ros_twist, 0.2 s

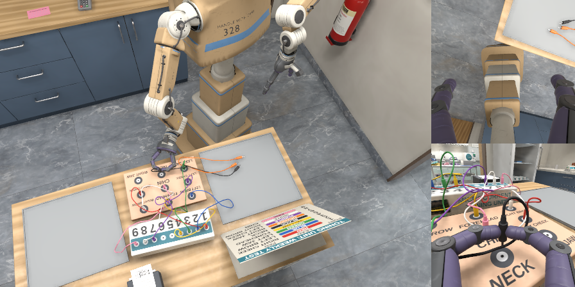R 249 -577 78, 60 -79 -12, -80 -60 0, 5, tips 0 -11 130, 0 10 131. L 347 -18 348, 0 0 -100, 0 -100 0, 126, tips 0 75 146, 0 -74 147. Base. Camera 782 -765 1310, -35 33 -88, 65 76 3

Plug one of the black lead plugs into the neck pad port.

right_twist: {linear: {x: -0.002, y: -0.001, z: -0.005}, angular: {x: 0.00, y: 0.00, z: 0.00}}
right_gripper: {position: 0.000}
right_thumb: {thumb_x: 0.000, thumb_y: -0.032, thumb_z: 0.021}
right_index: {index_x: 0.000, index_y: 0.040, index_z: 0.033}
left_twist: {linear: {x: 0.000, y: 0.000, z: 0.000}, angular: {x: 0.00, y: 0.00, z: 0.00}}
left_gripper: {position: 0.126}
left_thumb: {thumb_x: 0.000, thumb_y: 0.000, thumb_z: 0.000}
left_index: {index_x: 0.000, index_y: 0.000, index_z: 0.000}
cmd_vel: {linear: {x: 0.000, y: 0.000}, angular: {z: 0.00}}
